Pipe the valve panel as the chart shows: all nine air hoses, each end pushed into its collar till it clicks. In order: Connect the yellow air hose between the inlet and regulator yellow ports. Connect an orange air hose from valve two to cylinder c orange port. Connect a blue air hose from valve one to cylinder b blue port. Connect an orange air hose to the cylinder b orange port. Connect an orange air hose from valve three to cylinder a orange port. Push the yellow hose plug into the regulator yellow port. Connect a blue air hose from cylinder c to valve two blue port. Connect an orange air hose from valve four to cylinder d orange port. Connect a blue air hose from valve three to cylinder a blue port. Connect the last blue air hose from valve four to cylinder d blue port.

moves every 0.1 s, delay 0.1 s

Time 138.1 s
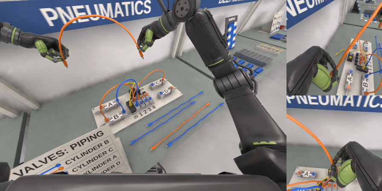C550 R495555361446582480468502595000t518536607i519551608m507545562r490543556l478542551e577561312 L411562351554581475462497407000t518465608i519450608m506455562r490457556l478458550e373549270 E500550

R504539500497495510500 L519544492497513491500
R504543500497497509500 L519545491496512491500e504516508
R503546499497497509500 L519544490496511492500
R503548499497498508500 L518541489496510493500
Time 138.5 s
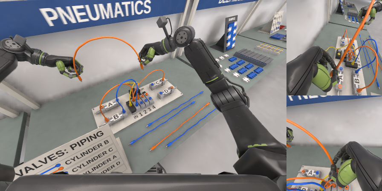C550 R496575361436572472461501592000t518536607i519551608m507545562r490543556l478542551e582581305 L420584347558570459444499417000t518465608i519450608m506455562r490457556l478458550e374559272 E500550

R504549500498498507500 L518539488496508494500
R503548500498499506500 L517535487497507495500
R503548499498499505500 L516532487498506495500
R502543498499500504500t501516491i503486490 L514528488498504496500
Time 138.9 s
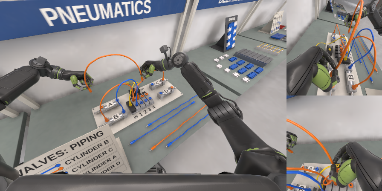C550 R497593362431565469460501592000t518536607i519551608m507545562r490543556l478542551e583591300 L426598342559564450435500424000t518465608i519450608m506455562r490457556l478458550e375564274 E500550

R502536499499500503500t501513492i503488491 L513523489498503498500
R501528499499500502500e499511492 L512518490499502499500e502505501
R501520499 L510514491
R502511499 L505507494500501500500
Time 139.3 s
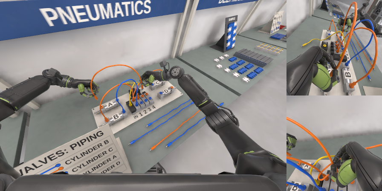C550 R497609362429562468459501591000t518536607i519551608m507545562r490543556l478542551e582600294 L431609338559561447432501426000t518465608i519450608m506455562r490457556l478458550e376569273 E500550

hold
L501499499500500500500
hold
hold
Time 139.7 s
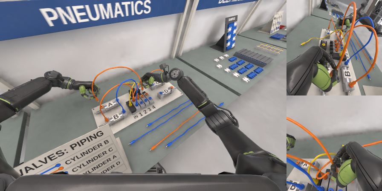C550 R497610362429562468459500591000t518536607i519551608m507545562r490543556l478542551e582601294 L431610338559561446432500427000t518465608i519450608m506455562r490457556l478458550e376569273 E500550

hold
R500498499500500501500 L501498498
R500496499 L501497498
L501497499
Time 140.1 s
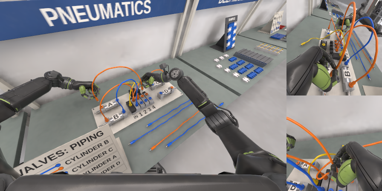C550 R497610362428562468459500591000t518536607i519551608m507545562r490543556l478542551e582601294 L431609337559561446432500427000t518465608i519450608m506455562r490457556l478458550e376569273 E500550

hold
hold
hold
hold
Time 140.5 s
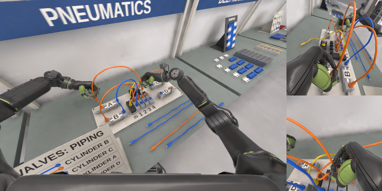C550 R497609362428562468459500591000t518536607i519551608m507545562r490543556l478542551e582601294 L431609337559561446432500427000t518465608i519450608m506455562r490457556l478458550e376569273 E500550

hold
hold
hold
hold
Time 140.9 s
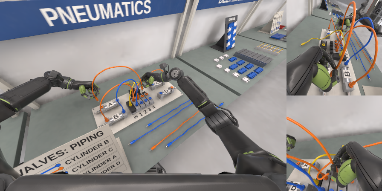C550 R497609362428562468459500591000t518536607i519551608m507545562r490543556l478542551e582601294 L431609338559561446432500427000t518465608i519450608m506455562r490457556l478458550e376569273 E500550

R501507499502500501500 L501506499
R501515499504500501500 L501514499499500501500
R500520499505500502500 L501519499
R500519500505500502500 L501518499499500501500
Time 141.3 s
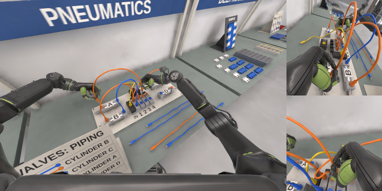C550 R497615362427562471459495591000t518536607i519551608m507545562r490543556l478542551e581604292 L431614338558561446432499427000t518465608i519450608m506455562r490457556l478458550e377571274 E500550

R501519500504500501500 L501518499499500501500
R501517499503500501500 L501516499499500501500
R501510499502501501500 L501510499
L501503499
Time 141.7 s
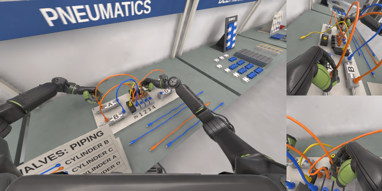C550 R496622362426562474460491591000t518536607i519551608m507545562r490543556l478542551e580607289 L431621338558560445432497427000t518465608i519450608m506455562r490457556l478458550e378574276 E500550

R501499499
R501499499
hold
R501501499500499500500 L501501498
R501503498 L501503498501500501500
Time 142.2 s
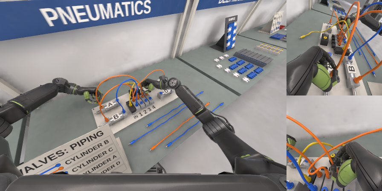C550 R497623363426562474460491591000t518536607i519551608m507545562r490543556l478542551e580608289 L431622338558560445432497427000t518465608i519450608m506455562r490457556l478458550e378574276 E500550

R501504498 L501504498
R501504499 L501504499
R501505499 L501506499
R501506499 L502507499
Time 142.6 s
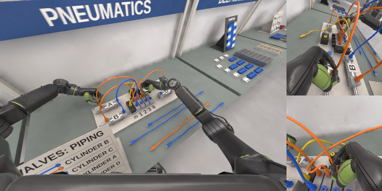C550 R497625362427563473459491591000t518536607i519551608m507545562r490543556l478542551e580608288 L431624337557561445432497427000t518465608i519450608m506455562r490457556l478458550e379575276 E500550

R501505498
Rt501514492i503487491 L501502499t501484490i503514490
Rt502517490i504485489 Lt502482488i504515488
Rt502519489i504483487 Lt502479487i504517486
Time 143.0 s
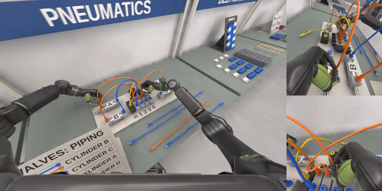C550 R496626363426562474459490591000t518536607i519551608m507545562r490543556l478542551e579609289 L432625338557561445432498427000t518465608i519450608m506455562r490457556l478458550e379576276 E500550

R502502500500500499500t503522486i505480484 Lt503476484i505520483
R503504500503500494500t503524483i505479481 L499503500504500505500t503474482i505521481
R504506499505501489500t503525482i506478480 L499505501508500509500t503473481i505522480
R503507498506502486500 L500506500510501511500e494490495
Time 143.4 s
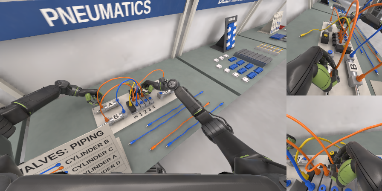C550 R497627363430567476459490591000t518536607i519551608m507545562r490543556l478542551e580607289 L431626338554566448432497426000t518465608i519450608m506455562r490457556l478458550e378575275 E500550

R502509498506502486500 L500507499510501511500
R502511499504501491500 L500509499507500507500t503474481i505522480
R502513499501500496500i506478481 L500511499
L499510499500500501500
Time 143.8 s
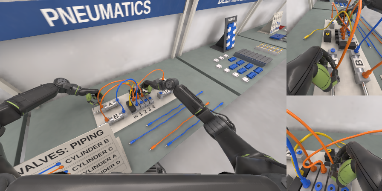C550 R497628364439578482460489591000t518536606i519551608m507545562r490543556l478542551e581606291 L431628340546577456432498427000t518464607i520450608m506455562r490457556l478458550e376572275 E500550

Li505522481
L500507499
R502509499
R502508499 L500506499
R501501499 L501499498
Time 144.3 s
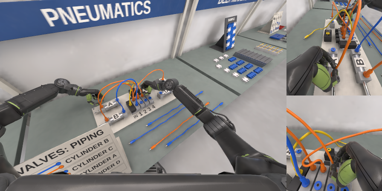C550 R497629364440578482459489591000t518537606i519551608m507545562r490543556l478542551e581606291 L431628340546577456432498427000t518464607i520450607m506455562r490457556l478458550e376572275 E500550

R500494499 L502492497
R500493498 L502492497
Lt503475482i505521482
Rt503523484i505479482 Lt502478485i504518485
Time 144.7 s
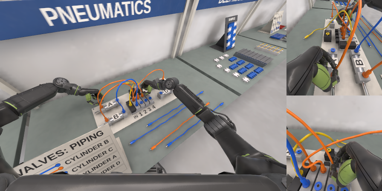C550 R498627362440578481459491591000t518536607i519551608m507545562r490543556l478542551e582605290 L431627338545577455432497427000t518464608i519450608m506455562r490457556l478458550e376571272 E500550

Rt503525482i506478480 Lt503476483i505520483
Lt503474481i505522480
Ri506477480 Lt504473480i506523479
hold
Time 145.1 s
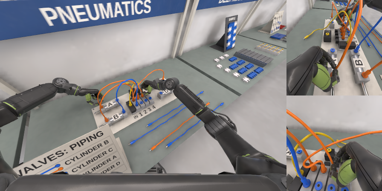C550 R498627362440578482459490591000t518537607i519551609m507545562r490543556l478542551e582605289 L431627338546577455432497427000t518464608i519450608m506455562r490457556l478458550e376571272 E500550

Rt503523483i505480482m500500501r500499501l500499501 L501496499t503476487i504520487m500500501r500500501l500501501
R502496499t501513491i502492491m500499505r500498503l501498502 L500495500t501497510i499498511m500501505r500501504l500500503
R506494500t500500498i500506498m500499509r500499505l501499505 L498491502t500532517i495459518m500501509r500502509l501503506
R511490502t499495500i498512499m500499506r500498506l501498505 L495487505t500543512i495446511m500501506r500501506l501503508
R518484503t499493500i498512500m500500506r500499504 L491483508t500549503i498452502m500500503l501502506
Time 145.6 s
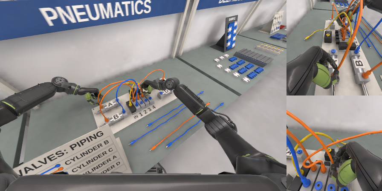C550 R499626362440578482459490591000t518537606i519554607m507544569r490542560l479540554e583605290 L430624339546577455432498427020t517478624i516429626m506456569r490459562l478460555e376570272 E500550

R526483502i499508501m500500505r500500502l500500502 L485475514t498525497i501478496m500500505r500500502
R531477500t500498500i500502500m500499503r500500502l500500502 L481468518500500501500
R535469498i500499500m500500502r500500502e524483499 L479465519t498501500i500499500
R535462496r500500502l500499502 L481466517500500501500m500500501r500501501
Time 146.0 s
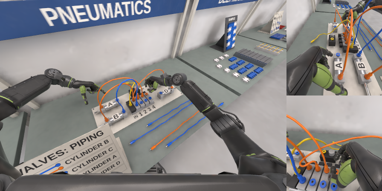C550 R510617363440578482459490591008t517531607i518564608m507543574r490541563l479540558e592600289 L423613346545577455432497427073t516513623i516394623m506456574r490459565l479461559e378567277 E500550

R534458495500500499500r500500502 L485469515501499501500e508487514
R532459493500501498500 L490472514503497504500r500501501
R532462493500503497500r500499501 L494475514506494507500r500500501
R531470494500505496500 L499479514508492510500
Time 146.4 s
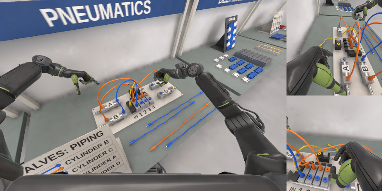C550 R522603362441579483460490591007t517531607i518563608m507543574r490541565l478539559e599594288 L417602352545579458434497425072t515513623i515395624m506456575r490460565l479461559e379563280 E500550

R527478495500506495500 L502483512509491512500
R523485495500506495500 L504487511510491513500
R521490496501505495500 L504489511509490513500
R520493496501505494500 L505490511508490513500
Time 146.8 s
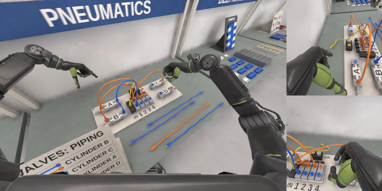C550 R534592360446583488468493595007t517531607i518563608m507543574r490540566l478539559e607586285 L416595359533591475446497416072t515512623i515395624m506456575r490460566l479461559e376557277 E500550

R518495496500506494500 L506491510508491514500
R516497496500506495500 L506492509507491513500
R514498497500505496500 L506492508506492511500
R512498497500504496500 L505494506505494510500
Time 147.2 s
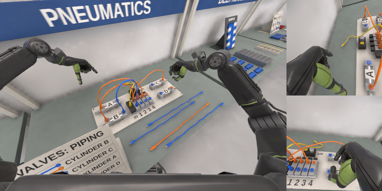C550 R542591359452588493476494597007t517531607i518563608m507543574r490540566l478539559e611583282 L418592365517598489459497409072t515512623i515395624m506456575r490460566l479461559e376554277 E500550

R509499497500503497500 L504496504504495508500e502492503
R506500498 L502497502503496505500
hold
L501498499500500501500
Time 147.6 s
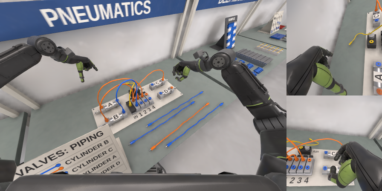C550 R545591358455589495479495598007t517531607i518563608m507543574r490540566l478539559e612583281 L419591367508600494466498406072t515512623i515395624m506456575r490460566l479461559e376552277 E500550

R500499499500500499500 L500499499
hold
hold
hold
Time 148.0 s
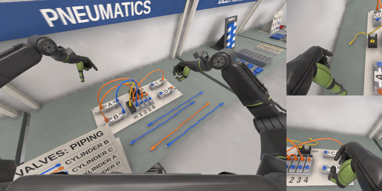C550 R545591358456589495479495598007t517531607i518563608m507543574r490540566l478539559e612582281 L419591367508600494465497406072t515512623i515395624m506456575r490460566l479461559e377552278 E500550

hold
hold
R499499499
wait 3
B503498498
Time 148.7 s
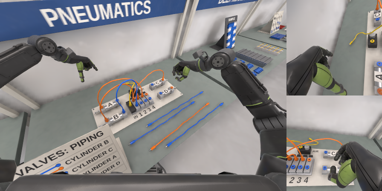C550 R545591358456589495479495598007t517531607i518563608m507543574r490540566l478539559e612582282 L419591367508600494465497406072t515512623i515395624m506456575r490460566l479461559e377552278 E500550

B512494493
R502500500 B524487485
B535481478
B542477473
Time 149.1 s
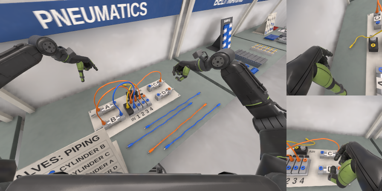C550 R546590360456590495479495598007t517531607i518563608m507543574r490540566l478539559e612583283 L419591368508600495465498406072t515512623i515395624m506456575r490460566l479461559e377552278 E500550

B545476472
B543477473
B535481478
B524487485
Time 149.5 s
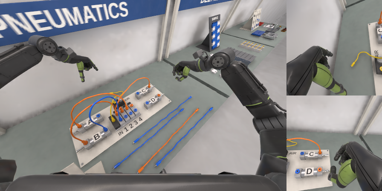C551 R545592358455589494479496598007t517531607i518563608m507543574r490540566l478539559e610582279 L419592366507600493465496406072t515512623i515395624m506456575r490460566l479461559e375551273 E500550

R498495492501500500500 B511494493
hold
R496497496
hold
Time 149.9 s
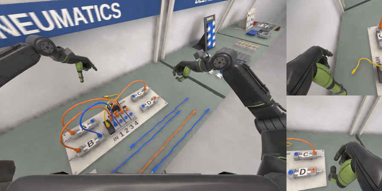C550 R545590358455589495479495598007t517531607i518563608m507543574r490540566l478539559e613582281 L418590366508600494465497406072t515512623i515395624m506456575r490460566l479461559e376552277 E500550

hold
L503501504
hold
hold
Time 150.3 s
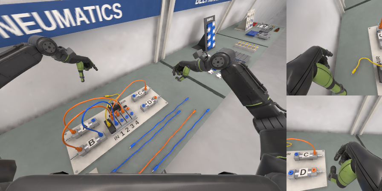C550 R545591358455589495479495598007t517531607i518563608m507543574r490540566l478539559e612582281 L419591367508600494465497406072t515512623i515395624m506456575r490460566l479461559e377552278 E500550

hold
hold
R503493498500501499500 L501498501501498503500t500497501i500503501
R506486499500502498500 L503498504502496506500t500488502i500511502
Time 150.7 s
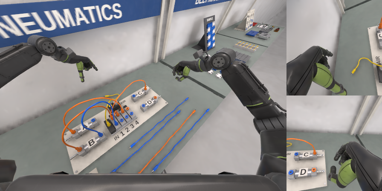C550 R545590358456590495480495598007t517531607i518563608m507543574r490540566l478539559e613582282 L419591367506600495467497406071t515512623i515395624m506456575r490460566l479461559e377551278 E500550

R509481499500503497500 L505499505503495508500t500488501i500511501
R511479497500504496500 L504502505503494510500t500488500i500513497
R513476496500505496500 L504504506503492512500t500492496i500511492
R514473496500505495500 L505506507504491514500t500490491i501514483
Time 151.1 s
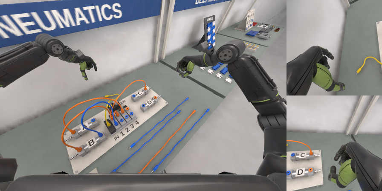C550 R550582358460592498485496599007t517531607i518563608m507543574r490540566l478539559e614577283 L420592370492600498476497403047t515497624i515413622m506456575r490460566l479461559e379550281 E500550

R514472496499505495500 L506510508503491514500t501488483i501511485
R514473497499505495500 L506515509503491514500t501491486i501509491
R515474497499505495500 L506522509503491515500t501489491i501510498
R515474496499505494500 L506528508502491515500t500489497i501512500
